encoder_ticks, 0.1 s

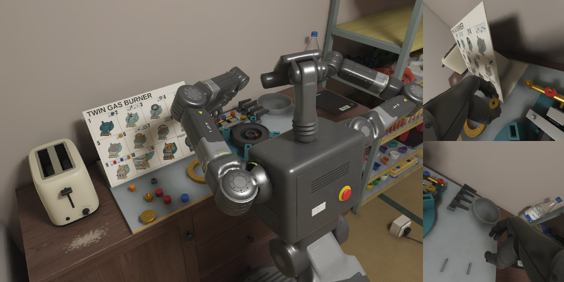R joints 149 90 -118 125 75 -84 48, 421 -410 169, 0 0 -100, 97 -25 0, 33, tips 15 23 124, 24 71 126, 7 71 125, -10 40 66, -21 40 59. L joints 119 -3 -105 71 88 -108 133, 543 -2 132, 0 0 -100, -41 -91 0, 18, tips 15 -31 124, 23 -63 125, 6 -65 125, -10 -43 56, -22 -42 51. Torso joints 186. Base. Camera -426 557 847, 71 -40 -59, -53 -85 -5
3746,3074,711,3466,2899,1094,2593,33,15,23,124,24,71,126,7,71,125,-10,40,66,-21,40,59,3402,2013,848,2856,3051,818,3561,18,15,-31,124,23,-63,125,6,-65,125,-10,-43,56,-22,-42,51,186,0,0,2048

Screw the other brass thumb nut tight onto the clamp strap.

3745,3075,710,3466,2898,1095,2593,33,14,23,124,24,71,126,7,71,125,-10,41,65,-22,40,58,3367,1991,898,2831,2960,832,3464,4,17,-49,118,22,-55,123,6,-56,121,-10,-43,56,-21,-41,52,186,0,0,2048
